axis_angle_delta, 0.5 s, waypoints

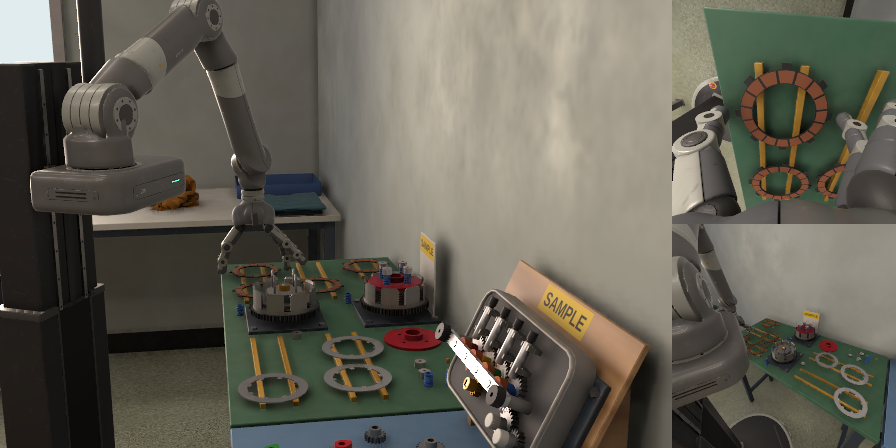R 155 506 28, 0 0 -100, 88 47 0, 149, tips 0 -87 176, 30 125 157, 0 85 178, -30 124 157. Base. Camera 1012 -1365 594, -31 93 -22, 95 32 -1

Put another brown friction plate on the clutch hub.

position: 0.0 0.0 -0.6; rotation: 0.28 -0.12 -0.95 0.5; gripper: 14.6; thumb: 0.0 0.3 0.0; index: 0.0 0.0 0.0; middle: 0.0 -0.3 0.0; ring: 0.0 0.0 0.0
base: 0.0 0.0 0.0
